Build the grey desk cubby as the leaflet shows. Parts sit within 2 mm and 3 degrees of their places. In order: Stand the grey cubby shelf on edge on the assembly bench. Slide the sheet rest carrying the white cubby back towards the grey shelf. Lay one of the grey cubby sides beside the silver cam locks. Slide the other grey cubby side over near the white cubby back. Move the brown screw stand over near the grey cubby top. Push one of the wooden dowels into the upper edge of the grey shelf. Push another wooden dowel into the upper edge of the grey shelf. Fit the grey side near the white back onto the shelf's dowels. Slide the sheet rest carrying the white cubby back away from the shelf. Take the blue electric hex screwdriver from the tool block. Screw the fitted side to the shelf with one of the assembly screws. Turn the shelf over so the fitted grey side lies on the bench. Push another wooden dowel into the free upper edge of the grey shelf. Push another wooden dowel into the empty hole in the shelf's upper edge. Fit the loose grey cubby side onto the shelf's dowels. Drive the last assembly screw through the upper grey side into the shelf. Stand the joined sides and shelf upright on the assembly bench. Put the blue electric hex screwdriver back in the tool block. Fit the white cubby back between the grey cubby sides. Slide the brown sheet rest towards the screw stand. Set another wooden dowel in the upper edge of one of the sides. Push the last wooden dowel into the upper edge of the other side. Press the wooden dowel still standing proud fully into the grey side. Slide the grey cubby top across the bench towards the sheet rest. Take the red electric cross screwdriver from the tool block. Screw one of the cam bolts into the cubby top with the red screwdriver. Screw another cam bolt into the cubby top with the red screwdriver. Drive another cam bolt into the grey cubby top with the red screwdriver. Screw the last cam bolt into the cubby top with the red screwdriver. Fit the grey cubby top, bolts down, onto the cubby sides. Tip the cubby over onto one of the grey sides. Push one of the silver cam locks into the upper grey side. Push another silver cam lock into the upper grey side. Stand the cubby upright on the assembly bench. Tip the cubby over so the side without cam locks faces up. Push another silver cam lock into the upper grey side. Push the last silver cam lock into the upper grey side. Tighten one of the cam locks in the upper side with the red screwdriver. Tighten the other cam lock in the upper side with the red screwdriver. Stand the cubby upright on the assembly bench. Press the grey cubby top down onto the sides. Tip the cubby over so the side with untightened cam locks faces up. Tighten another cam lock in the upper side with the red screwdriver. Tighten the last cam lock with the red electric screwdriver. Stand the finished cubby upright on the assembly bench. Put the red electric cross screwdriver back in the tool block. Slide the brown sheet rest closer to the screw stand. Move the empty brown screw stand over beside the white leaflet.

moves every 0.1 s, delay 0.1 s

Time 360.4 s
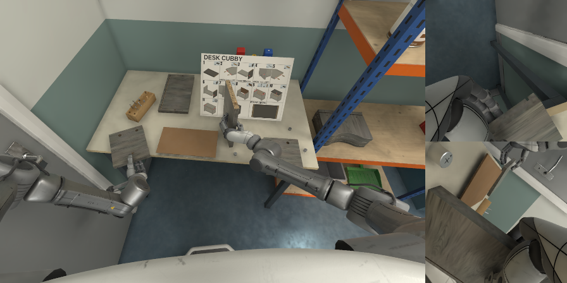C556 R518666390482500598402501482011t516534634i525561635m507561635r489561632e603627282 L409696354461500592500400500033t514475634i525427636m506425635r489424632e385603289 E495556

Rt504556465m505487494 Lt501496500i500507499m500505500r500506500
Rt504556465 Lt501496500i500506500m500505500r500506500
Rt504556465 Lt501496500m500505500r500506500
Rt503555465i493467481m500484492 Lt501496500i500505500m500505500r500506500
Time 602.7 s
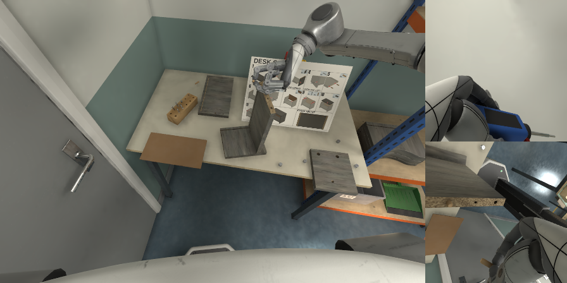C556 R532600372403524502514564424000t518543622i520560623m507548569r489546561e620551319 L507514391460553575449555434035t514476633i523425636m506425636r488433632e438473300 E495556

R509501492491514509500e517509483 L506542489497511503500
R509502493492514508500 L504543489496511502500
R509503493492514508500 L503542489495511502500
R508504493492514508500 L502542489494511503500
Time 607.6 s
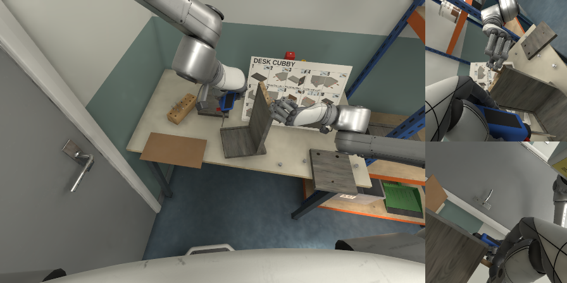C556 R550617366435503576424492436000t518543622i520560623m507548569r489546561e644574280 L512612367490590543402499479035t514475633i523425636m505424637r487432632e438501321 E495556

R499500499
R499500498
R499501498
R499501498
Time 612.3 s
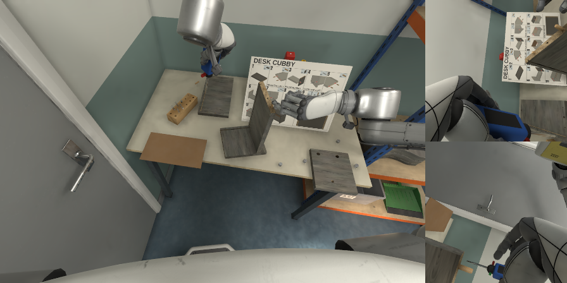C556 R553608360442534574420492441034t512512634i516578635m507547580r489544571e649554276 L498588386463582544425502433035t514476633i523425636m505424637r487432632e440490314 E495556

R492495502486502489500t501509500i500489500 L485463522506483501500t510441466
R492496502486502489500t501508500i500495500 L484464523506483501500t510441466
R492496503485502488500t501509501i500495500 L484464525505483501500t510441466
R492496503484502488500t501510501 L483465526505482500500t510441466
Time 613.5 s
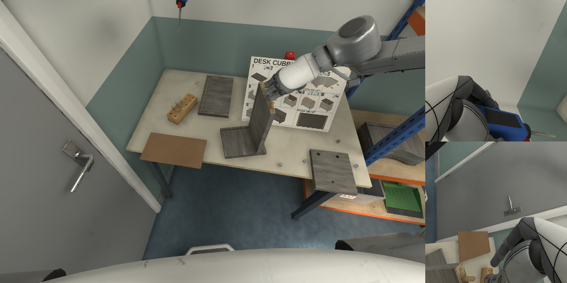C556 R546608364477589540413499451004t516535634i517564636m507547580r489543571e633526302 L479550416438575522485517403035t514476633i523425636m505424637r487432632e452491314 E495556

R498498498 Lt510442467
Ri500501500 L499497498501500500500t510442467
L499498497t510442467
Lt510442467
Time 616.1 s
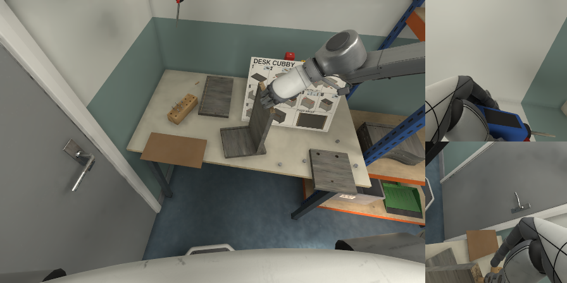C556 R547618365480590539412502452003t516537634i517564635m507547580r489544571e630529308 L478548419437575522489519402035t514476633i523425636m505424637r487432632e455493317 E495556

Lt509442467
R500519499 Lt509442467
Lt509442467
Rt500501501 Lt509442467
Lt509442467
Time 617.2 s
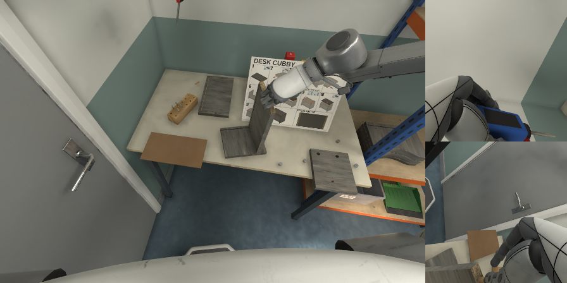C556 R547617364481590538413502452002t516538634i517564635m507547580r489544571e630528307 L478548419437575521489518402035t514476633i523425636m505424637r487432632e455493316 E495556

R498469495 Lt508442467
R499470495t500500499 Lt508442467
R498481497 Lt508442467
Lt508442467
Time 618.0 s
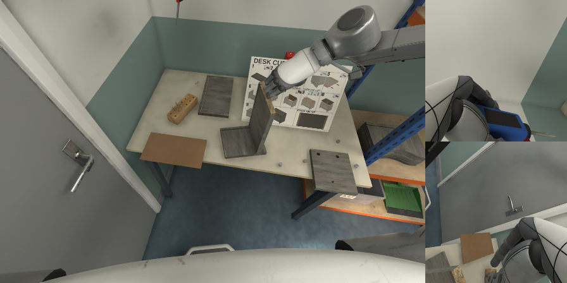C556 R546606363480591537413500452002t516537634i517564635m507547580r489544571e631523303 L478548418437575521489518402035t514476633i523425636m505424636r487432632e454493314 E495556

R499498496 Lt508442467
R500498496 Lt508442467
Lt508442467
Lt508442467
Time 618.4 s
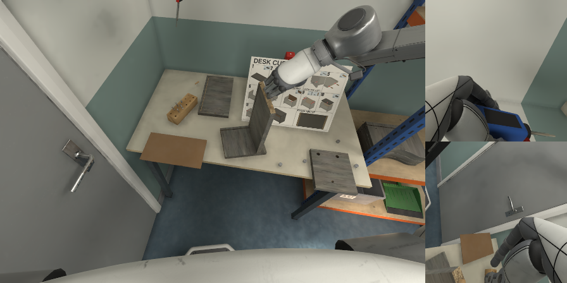C556 R547605363480591537413500452002t516537634i517564635m507547580r489544571e631523303 L478548418437575521489519402035t514476633i523425636m505425636r487432632e454492315 E495556

Lt508442467
Lt508442467
Rt500498501i500504501m500500501 Lt508442467
Rt498487503i500509502m499501514r500499507 Lt508442467
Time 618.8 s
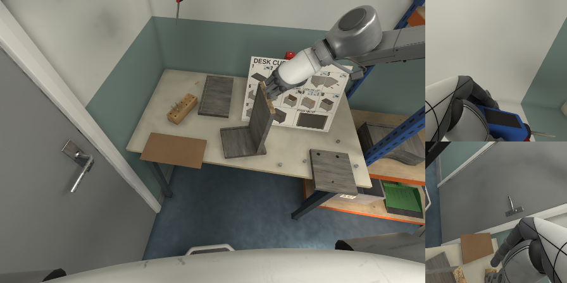C556 R547605363480591537413500452002t516537634i517564635m507547580r489544571e631523303 L478548418437575521489518402035t514476633i523425636m505425636r487432632e454493314 E495556

Rt495471502i500529502m498512535r499504531 Lt507442467
Rt494466500i505539500m497542550r498527554 Lt507442467
Rt495467496i507534498m499557538r499564550 Lt507442467r502506498
Ri506519497m501547518r499559528 Lt507442467
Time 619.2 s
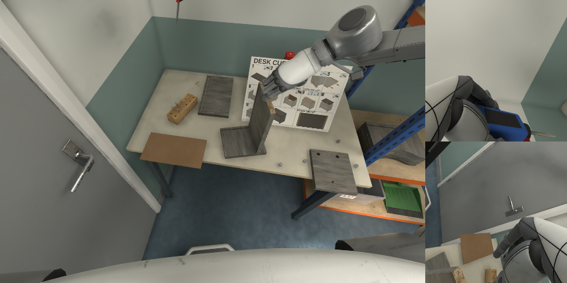C556 R547605363480591537413500452048t512511637i518592638m505559617r488547604e631523303 L478548418437575521489518402035t514476633i523425636m505424636r487432632e454492315 E495556

Rt498489497i504508498m502523503r502537506 Lt507442467
Rm502512500r501514499 Lt507442467
Rm501508500r501509499 Lt507442468
Rt500499500 Lt507442468
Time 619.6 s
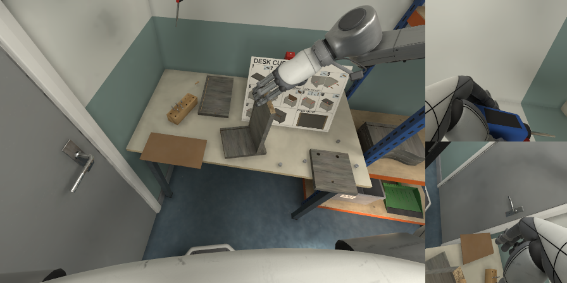C556 R547605363480591537413500452102t509491633i525612635m506607635r489607632e631523303 L478548418437575521489518402035t514476633i523425636m505425636r488432632e454492315 E495556

Lt507442468
Lt507442467i498536485 B501500494
Lt507442467 B502499480
Lt507442467 B505498462
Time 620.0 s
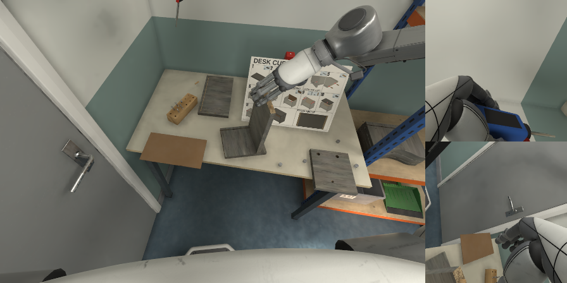C556 R547605363480591537413500452104t509490633i525612635m507612635r489613631e631523303 L478548418437575521489518402035t514476633i524425636m505425636r488432632e454492315 E495556

Lt507442467i496535485 B507497447
Lt507442467 B508497439
Lt507442467 B507497439
Lt507442467 B506497448
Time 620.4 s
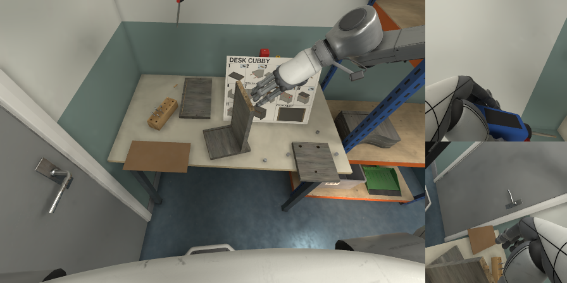C556 R547605363480591537413500452104t509490633i525612635m507612635r489613631e632523303 L479548418437575521489518402035t514476633i526425636m506424636r488432632e455493315 E495556

Lt507442467 B504498462
Lt507442467 B502499482
Lt507442467
Lt507442467
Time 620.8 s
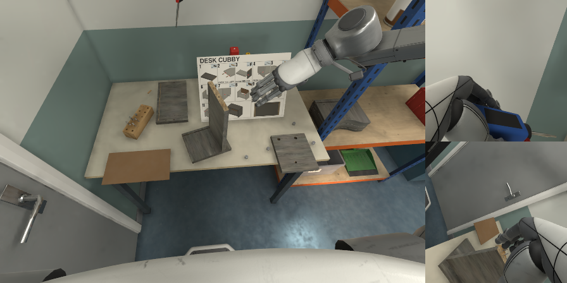C556 R546605363479590537413500452104t509490633i525612635m507612635r489613631e630523303 L478548418437575521489518402035t514476633i526425636m506424636r488432632e453492314 E495556

Lt507442467
Lt507442467
Lt508442467
Lt508442467
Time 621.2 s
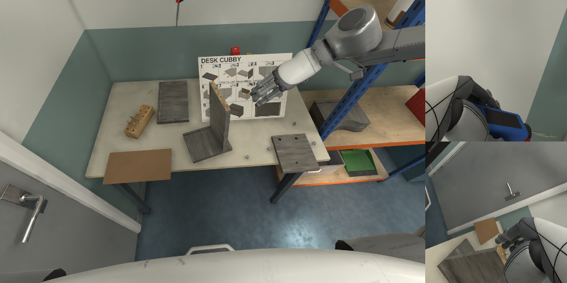C556 R547605363480591537413500452104t509490633i525612635m507612635r489613631e632523303 L478548418437575521489518402035t514476633i526425636m506424636r488432632e455493315 E495556

Lt508442467
Lt508442467
Lt508442467
Lt508442467
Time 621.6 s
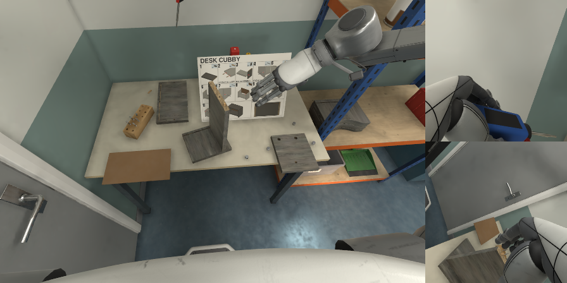C556 R546605363480591537413500452104t509490633i525612635m507612635r489613631e631523303 L478548418437575521489519402035t514476633i526425636m506424636r488432632e454492315 E495556

R503502496502499499500t501505501i500497501m500497500r500497500 Lt508442467
R510510490507497498500t501508501i500494501m500493500r500494500 Lt508442467
R516517484511495496500t502511500i500491500m500490500r500491500 Lt508442467
R521522480515493495500t502511500i500490500m500490500r500490500 Lt508442467
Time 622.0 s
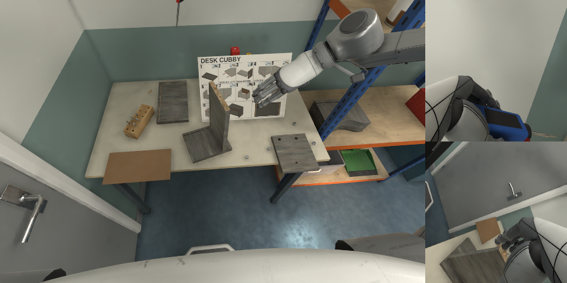C556 R549607362480589540413503450098t509494634i525609636m506609635r489610631e633523301 L478548418437575521489518402035t514476633i526425636m506424636r488432632e454492314 E495556

R524525478516492494500t502510500i500491499m500490500r500489500 Lt508442467
R525527478517492494500t502509500i500491500m500489500r500489500 Lt508442467
R524527479517492494500t502510500i500490500m500489500r500489500 Lt508442467
R525527479516491494500t502511500i500490500m500489500r500489500 Lt508442468
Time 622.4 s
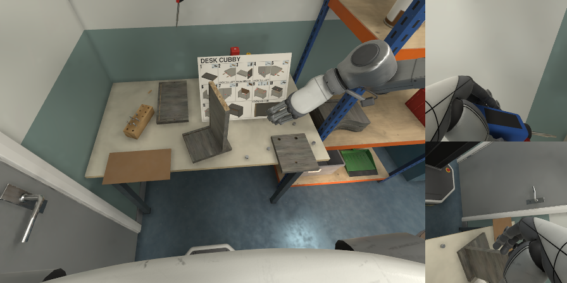C556 R558617355481580557420521444072t512507634i525596635m506596635r489596631e640526292 L478548418437575521489518402035t514476633i526425636m506424636r488432632e454492315 E495556

R525527479516492494500t502510500i500489500m500489500r500489500 Lt508442468i496536485
R525527478517492494500t500503500i500496500m500495500r500495500 Lt508442467
R523528477517492493500t500502500i500495500m500496500r500496500 Lt508442467
R520530476516492492500i500498500m500499500 Lt508442467
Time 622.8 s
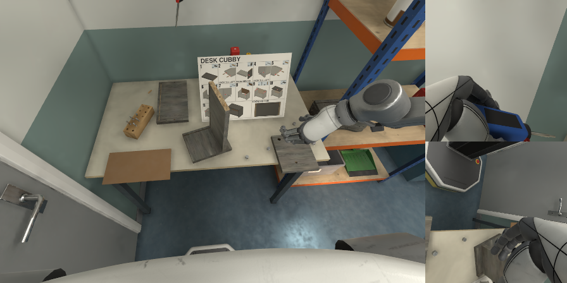C556 R569628347479565573429541443049t513519634i525584636m506583635r489584631e646532281 L478548418437575521489518402035t514476633i523425636m506424636r488432632e454493315 E495556

R516532474515492491500t500506499i500495499m500498499r500499500 Lt508442467
R512535471515492490500t500501500i500499500m500499500 Lt508442467
R507537469514493489500 Lt508442467
R503539467514494488500e500526506 Lt508442467
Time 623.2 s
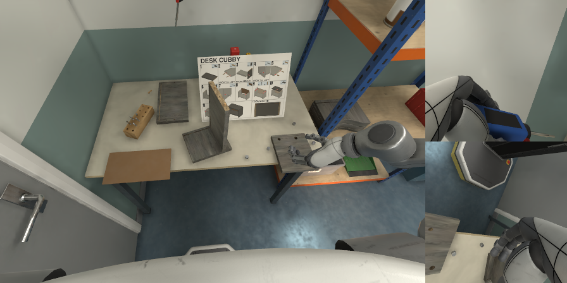C556 R576641338477550583442562447043t514521634i525580635m506581635r489582632e650540273 L478548418437575521489518402035t514476633i523425636m505424636r488432632e454493315 E495556

R502540468513495487500e497530512 Lt508442467
R503541471513495486500 Lt508442467
R507540478513497486500 Lt508442467
R511540485513498486500 Lt508442467
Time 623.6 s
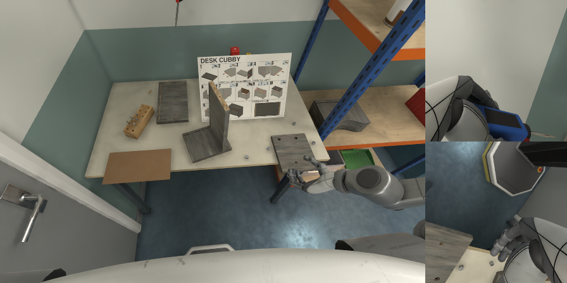C556 R578658326478537590459580457045t514520634i525582636m506581635r489582632e649552277 L478548418437575521489518402035t514476633i523425636m505424636r488432632e454493315 E495556

R515539492514500486500 Lt508442467
R518538500514501486500 Lt508442467
R521537504514503486500e487542508 Lt508442467
R522535507513503486500 Lt508442467
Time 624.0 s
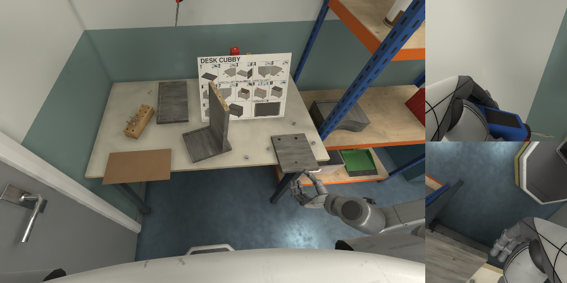C556 R584674323482522596476594474045t514520634i525582636m506581635r489582632e646569279 L478548418437575521489518402035t514476633i523425636m505424636r488432632e454493315 E495556

R520533507512503487500 Lt508442467
R518530506511503489500 Lt508442467
R515524505509502491500 Lt508442467
R511518504507502493500 Lt508442467
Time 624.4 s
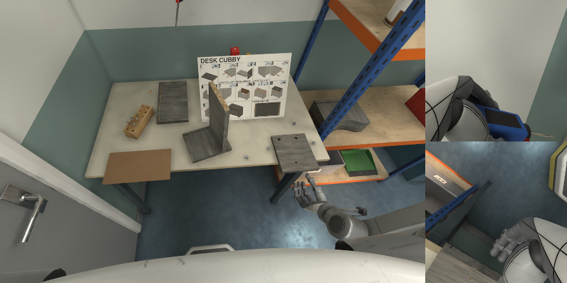C556 R593687326488506599493599493045t514520634i525582636m506581635r489582632e640586280 L478548418437575521489518402035t514476633i523425636m505424636r488432632e454493315 E495556

R507511503505502495500 Lt508442467
R503505501 Lt508442468
Lt508442468
Lt508442468
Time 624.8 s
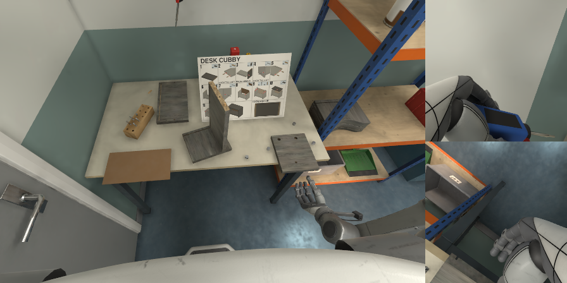C556 R596693328490499599500600501045t514520634i525582636m506581635r489582632e637593279 L478548418437575521489518402035t514476633i523425636m505425636r488432632e454493315 E495556

R499499499 Lt508442468
Lt508442468
Lt508442468
R500499500 Lt508442468
R500500501 Lt508442468
Lt507442468
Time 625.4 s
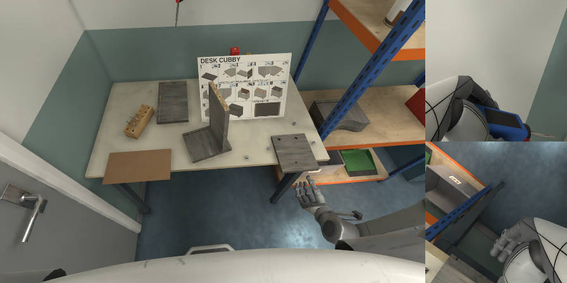C556 R597693328490500599500600500045t514520634i525582636m506581635r489582632e637593279 L478548418437575521489518402035t514476633i523425636m505425636r488432632e454493315 E495556

R499499499 Lt507442468
Lt507442468
R499498500 Lt507442468
R494497510 Lt507442468
R489496522500501500500e494499515 Lt507442468
R489497528 Lt507442468
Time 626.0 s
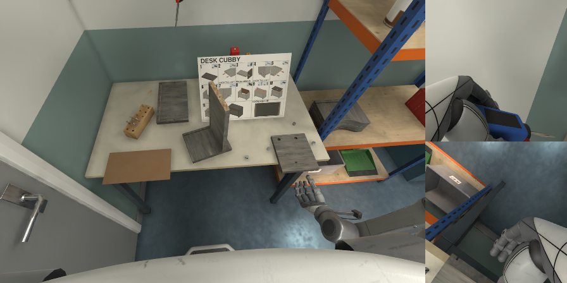C556 R596693330490500599500600500045t514520634i525582636m506581635r489582632e637593280 L478548418437575521489518402035t514476633i523425636m505425636r488432632e454493315 E495556

R494498526 Lt507442468
R497499520 Lt507442468
R498498515 Lt507442468r501507497
R499498508 Lt507442468m500522492
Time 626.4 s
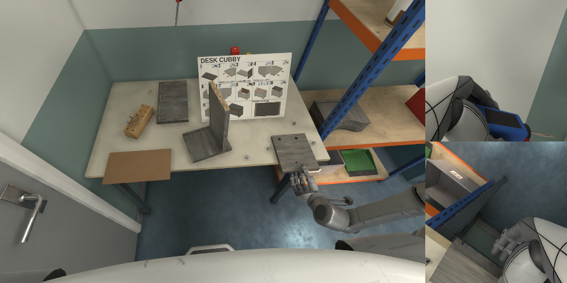C556 R593692340491500600500600500045t514520634i525582636m506581635r489582632e635592285 L478548418437575521489518402035t514476633i523425636m505425636r488432632e454493315 E495556

Lt507442468
R499499499 Lt507442468r501508497
Lt507442468
Rt500501500i500498500m500499500r500498500 Lt507442468
Rt501504500i500494500m500495500r500495500 Lt507442468
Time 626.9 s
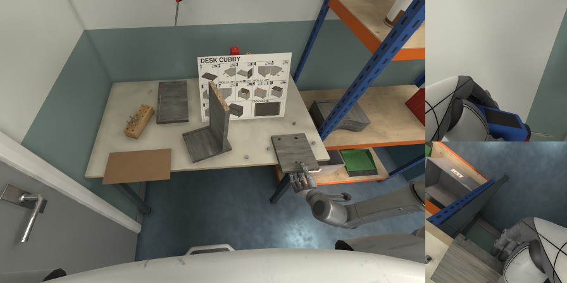C556 R593692343491500600500600500045t514520634i525582636m506581635r489582632e634592286 L478548418437575521489518402035t514476633i523425636m506425636r487433631e454493315 E495556

Rr500495500 Lt507442468
Rt501504500i500494500m500495500r500495500 Lt507442468
Rt501504500i500494500m500495500r500495500 Lt507442468
Ri500494500m500495500r500495500 Lt507442468
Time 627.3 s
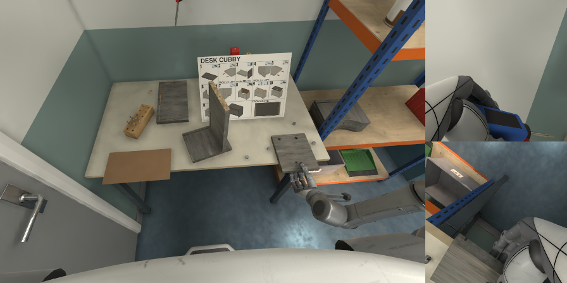C556 R593692343491500600500600500035t514524634i525575636m506576635r489576631e634592286 L478548418437575521489518402035t514476633i523425636m506425636r487433631e454493315 E495556

Rt501504500i500494500m500495500r500495500 Lt507442468
Rt501504500i500494500m500495500r500495500 Lt507442468
Ri500494500m500495500r500495500 Lt507442468
Rt501504500i500494500m500495500r500494500 Lt507442468
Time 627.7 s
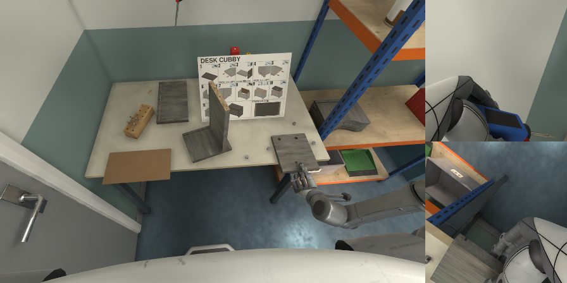C556 R593692343491500600500600500023t515528634i525567636m506569635r489570632e634592286 L478548418437575521489518402035t514476633i523425636m506425636r487433631e454493315 E495556

Rt501504501i500494500m500495500r500494500 Lt507442468r501507497
Rt501504500i500499499m500495500r500494500 Lt507442468
Rt501504500m500495500r500494500 Lt507442468
Rt501509498i499492498m500498499r500498499 Lt507442468
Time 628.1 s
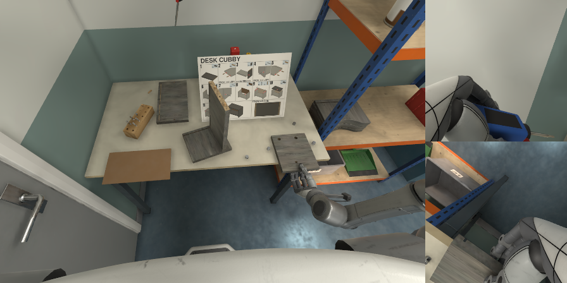C556 R593692343491500600500600500016t515532635i525564636m506564636r489564632e634592286 L478548418437575521489518402035t514476633i523425636m506425636r487433631e454493315 E495556

Rt504532487i497479492m500491495r500494498 Lt507442468
Rt507550471i495469485m499485491r500491496 Lt507442468
Rt509556463i493465480m499482490r500490496 Lt506442468
Rt509555464i492464480r500490496 Lt506442468
